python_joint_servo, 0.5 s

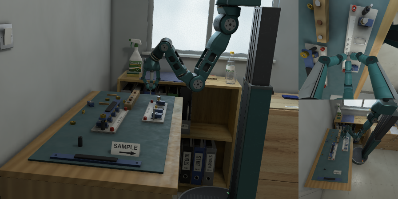R joints -17 18 127 -26 -110 -158, 452 67 1000, 1 0 -100, -93 37 -1, 11, tips 0 -13 152, 13 7 152, -12 7 152. Torso joints 713. Base. Camera 302 1755 1409, 9 -96 -27, -99 -10 5
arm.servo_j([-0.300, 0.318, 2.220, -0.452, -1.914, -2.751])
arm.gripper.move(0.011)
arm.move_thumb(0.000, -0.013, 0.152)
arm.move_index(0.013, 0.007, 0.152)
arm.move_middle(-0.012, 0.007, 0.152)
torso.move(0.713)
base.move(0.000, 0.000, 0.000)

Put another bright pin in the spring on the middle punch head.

arm.servo_j([-0.481, 0.235, 2.263, -0.482, -1.902, -2.688])
arm.gripper.move(0.000)
arm.move_thumb(0.000, -0.005, 0.148)
arm.move_index(0.001, 0.001, 0.145)
arm.move_middle(0.000, 0.001, 0.145)
